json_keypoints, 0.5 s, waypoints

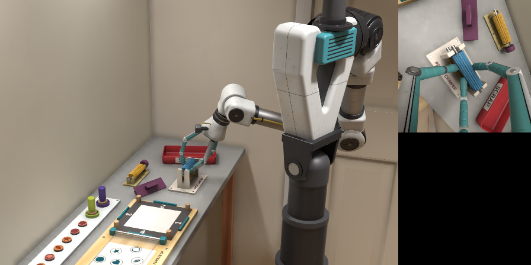R 514 -83 66, 44 22 -87, 78 -58 24, 28, tips 0 -20 198, 20 12 199, -16 7 198. Base. Camera -744 1155 898, 65 -66 -37, -71 -70 1
{"arm": {"points": [461.5, -109.3, 170.7, 495.4, -68.8, 60.3, 532.7, -96.5, 72.0], "thumb": [0.0, -20.2, 198.2], "index": [20.5, 12.2, 198.9], "middle": [-15.8, 6.5, 197.7]}, "base": [0.0, 0.0, 0.000]}

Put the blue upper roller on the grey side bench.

{"arm": {"points": [460.9, -109.8, 203.9, 500.8, -73.4, 95.4, 526.5, -92.6, 103.5], "thumb": [0.0, -12.7, 196.3], "index": [7.2, 3.4, 194.5], "middle": [-7.0, 4.1, 194.9]}, "base": [0.0, 0.1, 0.000]}
